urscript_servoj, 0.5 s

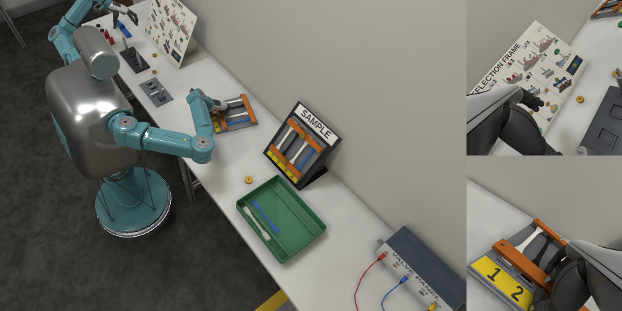R joints 90 52 -86 120 42 -83 91, 548 -215 18, 6 8 -100, 95 -32 3, 17, tips 17 24 107, 17 69 108, 7 44 74. L joints -7 78 52 103 94 -88 -13, 428 503 172, 0 0 -100, -94 33 0, 96, tips 15 12 123, 21 -106 124, 4 -106 125. Torso joints 210. Base. Camera -34 -1134 1281, 32 45 -83, 81 -59 0
servoj([1.5763, 0.9001, -1.4935, 2.0962, 0.7342, -1.4563, 1.5913]) # right
rq_move(210) # right
set_thumb([0.017, 0.024, 0.107]) # right
set_index([0.017, 0.069, 0.108]) # right
set_middle([0.007, 0.044, 0.074]) # right
servoj([-0.1177, 1.3633, 0.9104, 1.7962, 1.6431, -1.5342, -0.2232]) # left
rq_move(0) # left
set_thumb([0.015, 0.012, 0.123]) # left
set_index([0.021, -0.106, 0.124]) # left
set_middle([0.004, -0.106, 0.125]) # left
set_torso([0.210])
set_base([0.000, 0.000, 0.0000])

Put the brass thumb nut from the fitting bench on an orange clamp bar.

servoj([1.6203, 0.9311, -1.4512, 2.1272, 0.8060, -1.4712, 1.5302]) # right
rq_move(204) # right
set_thumb([0.017, 0.022, 0.107]) # right
set_index([0.017, 0.072, 0.108]) # right
set_base([0.000, 0.000, -0.0003])
